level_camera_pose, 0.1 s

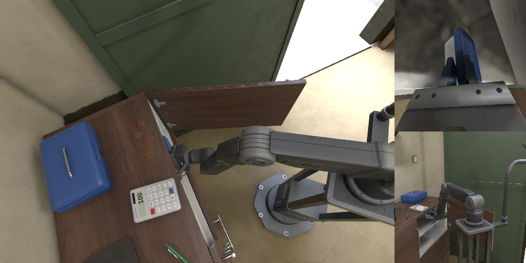R -227 783 220, -98 22 1, -19 -88 43, 20. Camera 860, -11 91 39, 99 12 0
R443696305402522501481412543020

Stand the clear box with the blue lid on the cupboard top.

R445695306402522502481412543017
